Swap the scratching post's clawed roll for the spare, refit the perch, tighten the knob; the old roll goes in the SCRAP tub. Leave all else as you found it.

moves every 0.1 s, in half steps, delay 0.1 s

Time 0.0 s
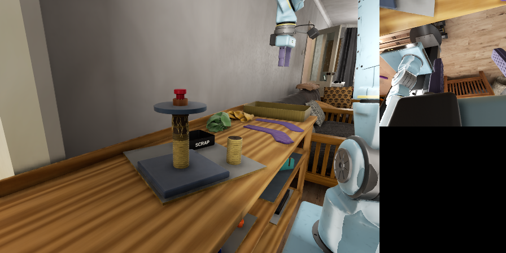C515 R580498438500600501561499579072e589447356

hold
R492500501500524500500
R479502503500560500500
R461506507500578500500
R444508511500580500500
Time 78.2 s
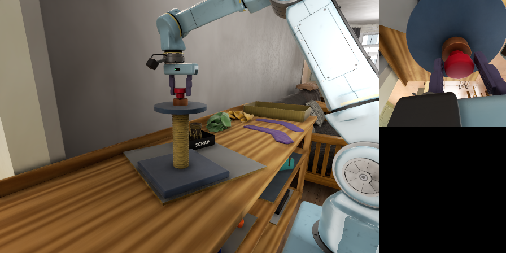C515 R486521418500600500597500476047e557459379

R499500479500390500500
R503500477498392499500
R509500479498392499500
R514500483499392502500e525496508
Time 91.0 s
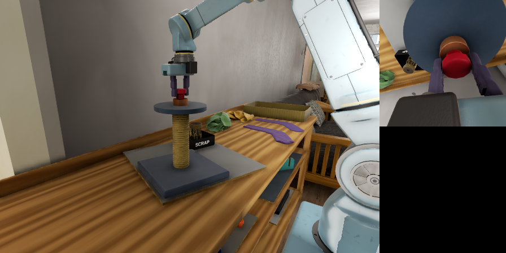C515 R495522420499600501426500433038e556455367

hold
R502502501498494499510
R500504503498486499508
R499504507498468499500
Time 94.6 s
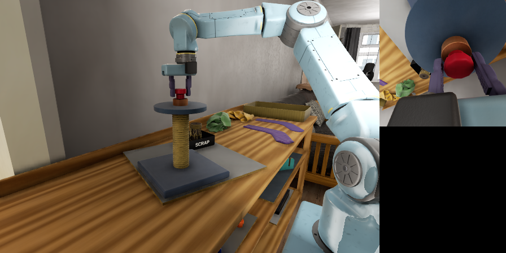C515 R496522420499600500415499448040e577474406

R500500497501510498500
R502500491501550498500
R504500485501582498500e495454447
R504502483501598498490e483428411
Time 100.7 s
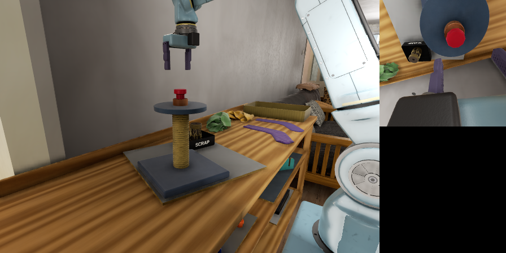C515 R497501422500600500428500431072e558454367

hold
hold
hold
hold
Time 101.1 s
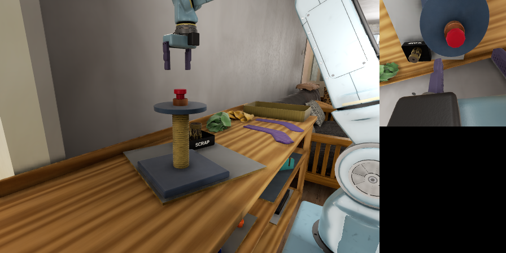C515 R497501422500600500428500431072e558454367

done
